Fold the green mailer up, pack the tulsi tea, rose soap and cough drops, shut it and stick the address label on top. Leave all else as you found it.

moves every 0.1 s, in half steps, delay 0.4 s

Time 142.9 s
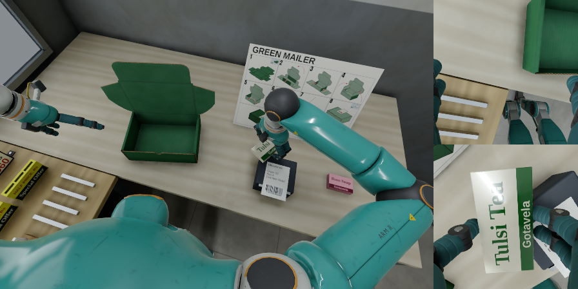C562 R537642329513598511567500426053t500466645i512533646m488538646e587594276 L395625331518595526598483496126t500575645i512426647m488426647e328550271

R369502522499474502500e399498575
R367502521499476502500
R368502519502476501500
R370502520502474501500
R369502522502474501500
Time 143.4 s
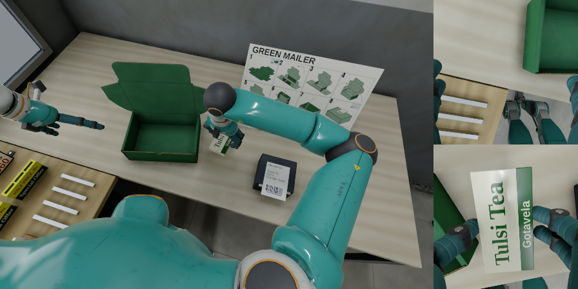C562 R500642335508598516590499457053t500466645i512533646m488538646e565594300 L395625331518595526598483496126t500575645i512426647m488426647e328550271

R367502521500474503500
R370504520500474503500
R395528517502478501500
R433562513502486501500
R468586506
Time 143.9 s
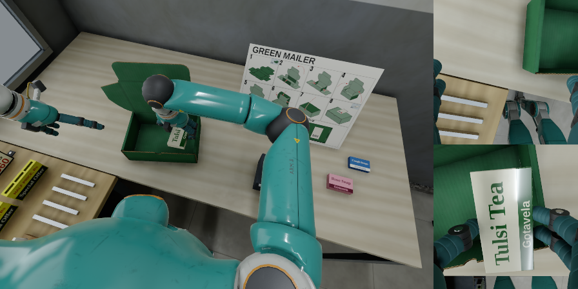C562 R464643341504599517598499479053t500466645i512533646m488538646e534594315 L395625331518595526598483496126t500575645i512426647m488426647e328550271

R490594503
R502568501500500500500
R503528500
hold
hold
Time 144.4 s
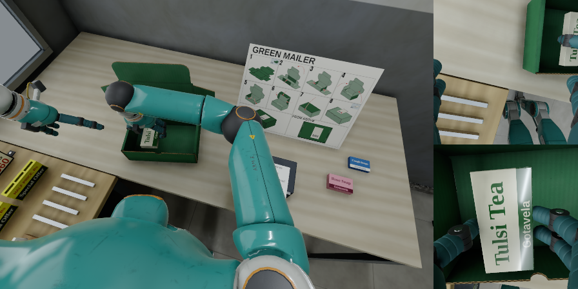C562 R440655345501599517600500496053t500466645i512533646m488538646e512598316 L395625331518595526598483496126t500575645i512426647m488426647e328550271

R500510500
R500522500
R500526500
R500524500t500506499i500491499m500499500
R500514500t500502500i500497500
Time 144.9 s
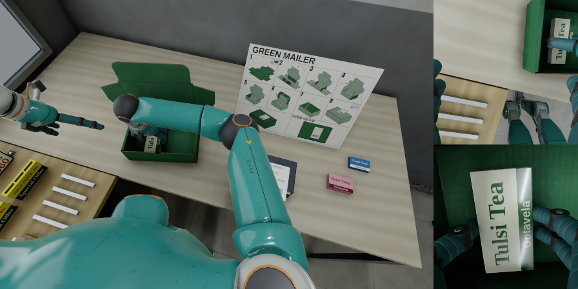C562 R440664345501599517600500496053t500466645i512533646m488538646e512602315 L395625331518595526598483496126t500575645i512426647m488426647e328550271

Rt500499500i500501500m500501500
Rt500498500i500502500m500503500
Rt500497500i500503500m500504501
Rt500496500i500504500m500506501
Rt500494500i500506500m500508501
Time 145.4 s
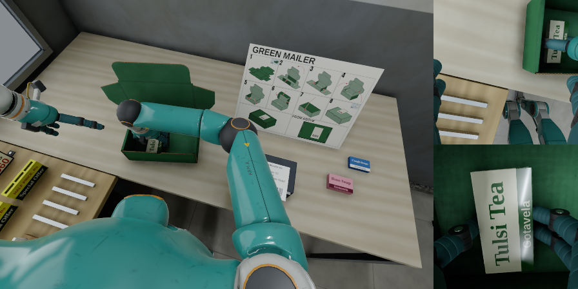C562 R440669345501599517600500496053t500465645i512534647m488537646e511605314 L395625331518595526598483496126t500575645i512426647m488426647e328550271

Rm500509501
Rm500509501
Rm500509500
Rm500508500
hold
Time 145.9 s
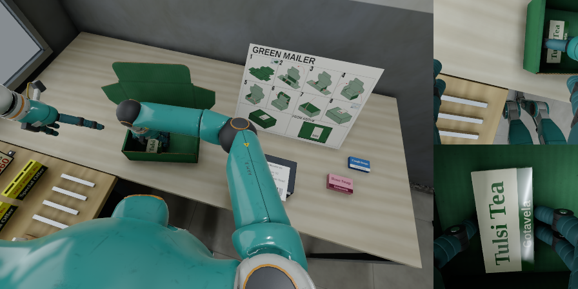C562 R440669345501599517600500496061t500460645i512538647m488540646e511605314 L395625331518595526598483496126t500575645i512426647m488426647e328550271

hold
hold
Rm500504501
R503492500
R503452500m500503501
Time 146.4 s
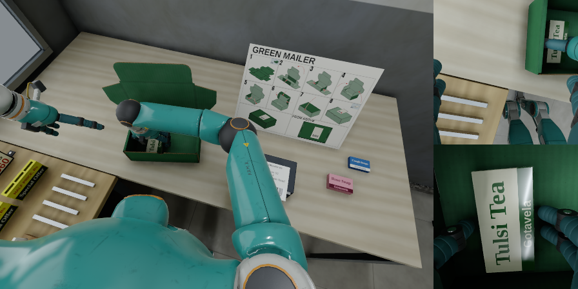C562 R440669345501599517600500496069t500458645i512541647m488546646e511605314 L395625331518595526598483496126t500575645i512426647m488426647e328550271

R502410501m500497500e507462510
R500392500m500493500
R505396496t500495500i500505500m500497499
R528404493500508500500
R558420486500518500500m500501500
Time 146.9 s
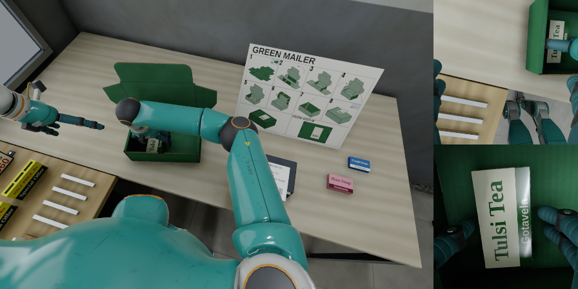C562 R440665345501599517600500496071t500458645i512541647m488550647e511603315 L395625331518595526598483496126t500575645i512426647m488426647e328551271

R594454478500530500500m500501500e586466502
R620486472498538499500e609478491
R630502470498540499500e619474481
R630504470498540499500e619474471
R631504468498542499500
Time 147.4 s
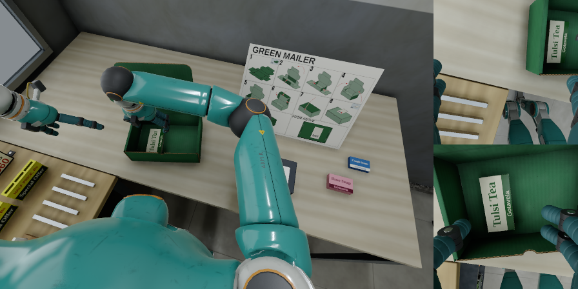C562 R446638343502598518599500489075t500453645i512546647m488546646e518590317 L395625331518595526598482496126t500575645i512426647m488426647e328550271

R631504468497542500500
R631504471497542500500
R631504471498540499500
R630504470498540499500
R628502468498540499500
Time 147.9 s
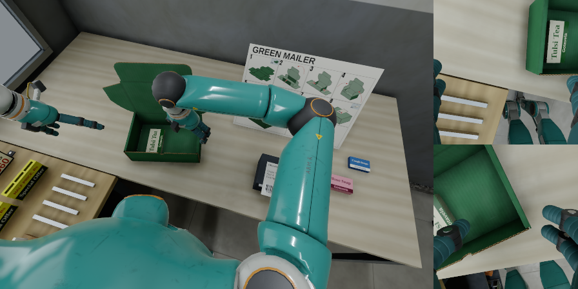C562 R481636335508598516589500454076t500453645i512546647m488546647e549584311 L395625331518595526598482496126t500575645i512426647m488426647e328551271

R630502470498542499500
R630502470501542498500
R630502470501540498500
R630502470498540499500
R630502470498540499500
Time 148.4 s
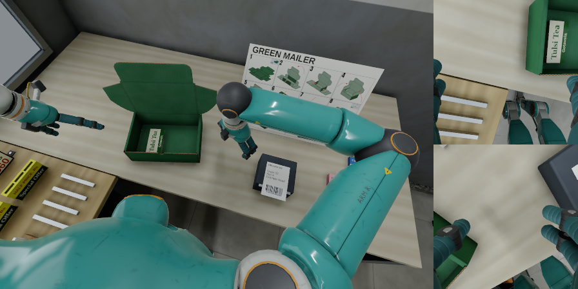C562 R517637326513599511564500423076t500453645i512546647m488546647e578582290 L395625331518595526598482496126t500575645i512426647m488426647e327551271

R631502471500540500500
R631502471500540500500
R630502470500540500500
R629502471500540500500
R629504471500542500500
